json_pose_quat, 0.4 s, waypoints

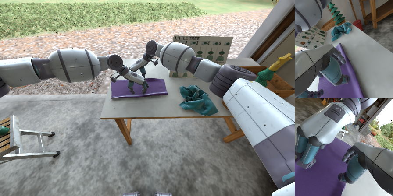R 824 75 35, 0 3 -100, -10 99 3, 49, tips 21 23 153, 30 93 154, 6 93 154. L 699 63 30, 0 0 -100, -8 100 0, 50, tips 21 -23 153, 30 -93 155, 6 -93 155. Base. Head 0 52. Camera 219 0 563, 62 0 -78, 0 -100 0
{"right": {"position": [0.824, 0.075, 0.035], "rotation": [0.000, -0.051, 0.999, 0.013], "gripper": 0.049, "thumb": [0.021, 0.023, 0.153], "index": [0.030, 0.093, 0.154], "middle": [0.006, 0.093, 0.154]}, "left": {"position": [0.699, 0.063, 0.030], "rotation": [0.001, -0.041, 0.999, -0.001], "gripper": 0.050, "thumb": [0.021, -0.023, 0.153], "index": [0.030, -0.093, 0.155], "middle": [0.006, -0.093, 0.155]}, "base": [0.000, 0.000, 0.000], "head": [-0.001, 0.901]}

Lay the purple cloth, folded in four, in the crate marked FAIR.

{"right": {"position": [0.824, 0.075, 0.017], "rotation": [0.002, -0.051, 0.999, 0.013]}, "left": {"position": [0.701, 0.061, 0.012], "rotation": [0.003, -0.043, 0.999, -0.003], "gripper": 0.049, "thumb": [0.021, -0.023, 0.154]}, "head": [-0.015, 0.888]}
